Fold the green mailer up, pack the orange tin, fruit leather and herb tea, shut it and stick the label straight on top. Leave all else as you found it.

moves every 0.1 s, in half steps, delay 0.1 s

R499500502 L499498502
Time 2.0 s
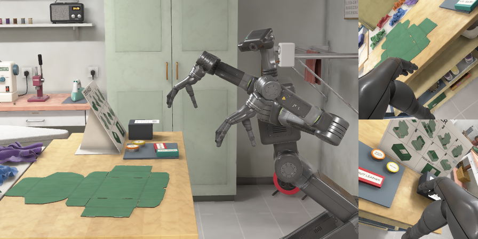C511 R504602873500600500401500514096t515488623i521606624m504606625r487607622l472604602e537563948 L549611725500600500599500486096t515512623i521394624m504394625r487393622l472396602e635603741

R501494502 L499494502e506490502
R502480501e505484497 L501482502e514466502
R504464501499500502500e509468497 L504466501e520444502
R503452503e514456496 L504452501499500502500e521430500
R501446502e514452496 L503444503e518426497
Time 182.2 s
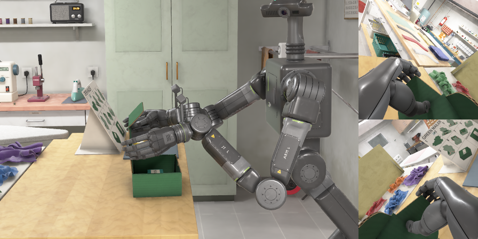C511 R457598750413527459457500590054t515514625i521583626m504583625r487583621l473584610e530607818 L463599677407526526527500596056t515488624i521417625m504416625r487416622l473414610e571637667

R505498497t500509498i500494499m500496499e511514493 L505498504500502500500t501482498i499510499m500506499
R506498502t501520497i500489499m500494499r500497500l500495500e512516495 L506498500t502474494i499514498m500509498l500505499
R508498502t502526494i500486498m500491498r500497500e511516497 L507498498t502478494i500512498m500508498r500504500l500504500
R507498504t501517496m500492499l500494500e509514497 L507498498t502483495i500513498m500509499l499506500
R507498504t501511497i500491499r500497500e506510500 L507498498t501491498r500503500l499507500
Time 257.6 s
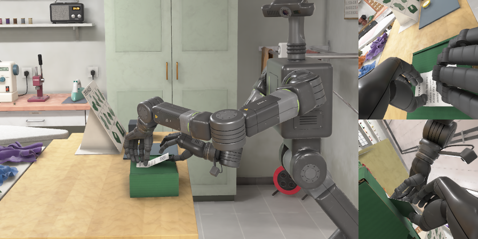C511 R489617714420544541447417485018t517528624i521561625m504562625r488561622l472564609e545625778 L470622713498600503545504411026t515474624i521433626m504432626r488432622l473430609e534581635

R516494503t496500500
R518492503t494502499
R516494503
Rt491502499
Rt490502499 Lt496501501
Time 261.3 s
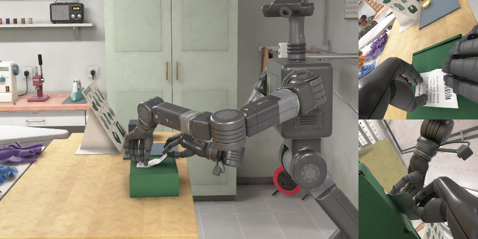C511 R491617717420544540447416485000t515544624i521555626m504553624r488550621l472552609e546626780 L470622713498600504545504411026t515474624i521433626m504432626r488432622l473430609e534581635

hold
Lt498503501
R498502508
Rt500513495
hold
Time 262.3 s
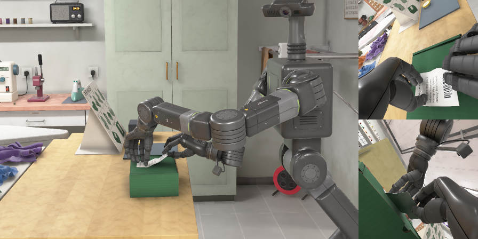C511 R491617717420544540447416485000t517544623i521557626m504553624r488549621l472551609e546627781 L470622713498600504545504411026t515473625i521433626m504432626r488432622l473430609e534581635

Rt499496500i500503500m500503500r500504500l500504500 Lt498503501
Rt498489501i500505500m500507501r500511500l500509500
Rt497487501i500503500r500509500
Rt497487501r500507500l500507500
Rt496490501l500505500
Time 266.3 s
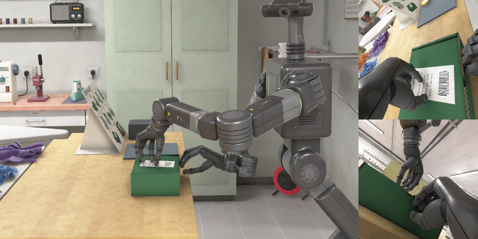C511 R505632724411545494455411497009t515532624i521556624m504556623r488559620l472564609e557634807 L479622712494600501550503413039t515473625i521433626m490406629r487433622l473430609e539580629

Ri501514503m500514506r499507503 L499498502500500500500t500509500i500491500m517541490r500494500l500491500
R487498502i501514504m500514506r499506502 Lm513535487r500494500
Ri501508502m500501500r500500499 Lm501498500r500495500
Ri500504501m500494498 L501498502m499486506
Ri500501500m500493497r501497499 Lm498485507
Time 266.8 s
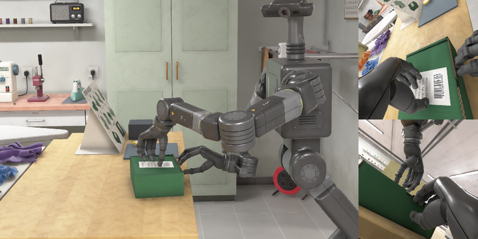C511 R505632724411545494455411497021t515532624i522569627m504569628r487565623l472564609e557634807 L481622712493600501552504415033t515482625i521424626m507443618r488426622l473422609e540580628

Ri500499499 Lm498488504
Ri500498499m500499499r501500500 Lt500496499i500502499m498498501r500501500
R510494509i500495499r500501500 L509492505t500493500i500506500m499504501r500505500l500504500
R521490521t500498500m500502500r500502500l500502500 L519484508501498498500m499505500
R520486539 L529484509501496496500t500495500i500505500m500504500r500505500l500504500
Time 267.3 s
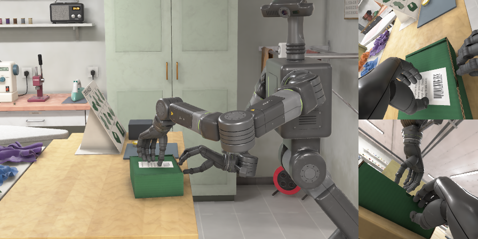C511 R505631724411545494455411497017t515532624i522567626m504562625r488563621l472564609e557634808 L481622712494600501551504414037t515479624i521426625m504428625r488425622l473422609e540580628

R509482555t500499500i499498499m500501500 L538492513502494494500i500502500r500505500l500506500
R498482564t500497500i499501499m500502500r500502500l500503500e497480560 L534504512502494494500t500493498i500504499m500503499
R495482565t500499500i500500499m500501500r500501500l500501500e496476563 L526510510502496494500t499500500i500501500m500501500l500502500
R493482565t500496500i500504500m500504500r500504500l500503500e500474563 L515516506t500496499i500503499m500501499l500501500
R493480565t500499500i500501500m500501500r500501500l500501500e504474564 L507520504t500503500i500500501m500499500
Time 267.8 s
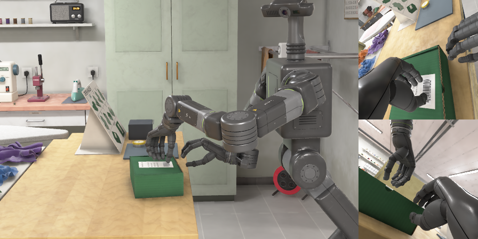C511 R507627739411545494455411497020t515529624i521564625m504565625r488565622l472567609e558629824 L489621715498600502555503416025t515472624i521432625m504433625r488432622l473430609e542580626

R493480565t500496500i500504501m500504500r500504500l500504500e506470564 L504506501t500501500
R495482565t500499500i500501500m500501500r500501500l500501500e508468563 L502482499t500503501i500499501m500498501r500499500l500499500
R495482565t500496500i500504500m500504500r500504500l500504500e510464564 L505466483t500503501i500499500
R493482565t501500500i500501500m500500499r499500500l501500500 L506460464
R493480565t501495500i500505500m500504500r500504500l500505500 L509456436500498500500t500503500i500497499m500498500r500498500l500497500
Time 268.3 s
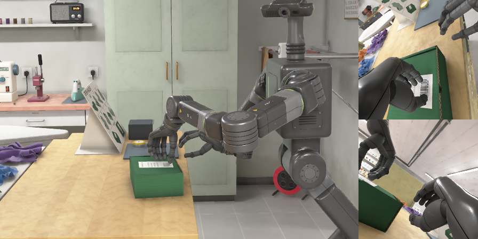C511 R505623754411545494455411497027t514526624i521568625m504568625r488569622l472571609e560622837 L490620714499600502555503416028t515474624i521432626m504432625r488431622l473429609e542579625

R494480561 L511456414t500501500i500500499m500500499r500499500l500499500
R497486545l500503500 L513454402t500504500i500496500m500496500r500496500l500496500
R500492521t500499500 L513456400t500501500i500499500m500499500r500499500l500499500e568468447
L513456400t500505500i500495500m500495500r500495500l500495500
L513456402i500496500m500496500
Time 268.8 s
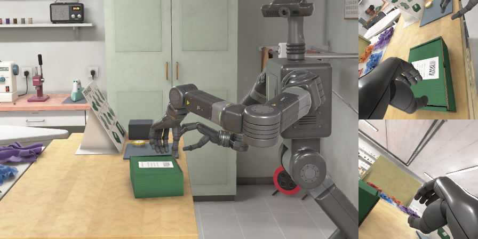C511 R504619767411545494455411497036t515521624i521573625m504572625r488573622l472575609e564614850 L493608690498600502555503417034t515478624i521429625m504429625r487428622l473426609e560571611

L508468429
L503486470
hold
hold
R499500502
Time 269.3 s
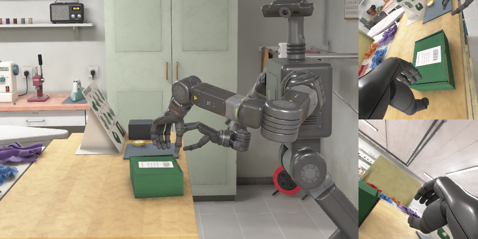C511 R504619767411545494455411497036t515521624i521573625m504572625r488573622l472575609e563614850 L495603678498600502555503417041t515481624i521425625m504425625r487424622l472422609e566569608

hold
L502498501
R502498501 L501498502
R502498501
R502498501
hold
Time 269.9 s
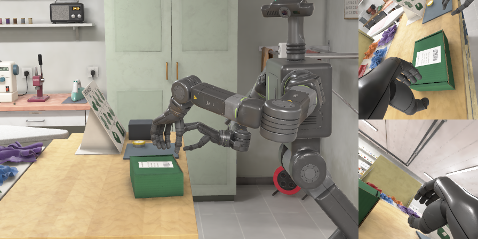C511 R504619767411545494455411497036t515521624i521573625m504572625r488573622l472575609e564614849 L495603678499600502555503417041t515481624i521425625m504425625r487424622l472422609e566569608

hold
hold
hold
hold
hold
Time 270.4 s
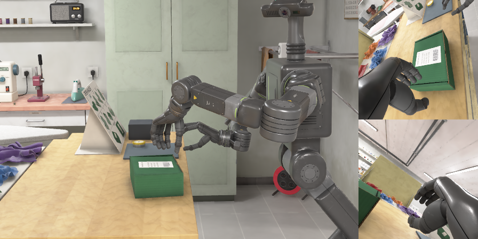C511 R504619766411545494455411497036t515521624i521573625m504572625r488573622l472575609e564614849 L495603678498600502555503417041t515481624i521425625m504425625r487424622l472422609e566569608

hold
hold
hold
hold
hold
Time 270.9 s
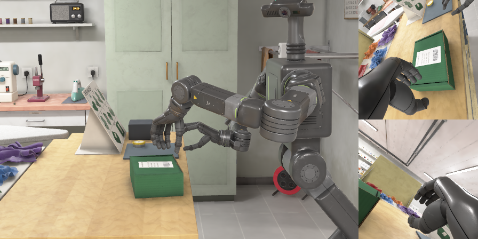C511 R504619766411545494455411497036t515521624i521573625m504572625r488573622l472575609e564614849 L495603678498600502555503417041t515481624i521425625m504425625r487424622l472422609e566569608

done
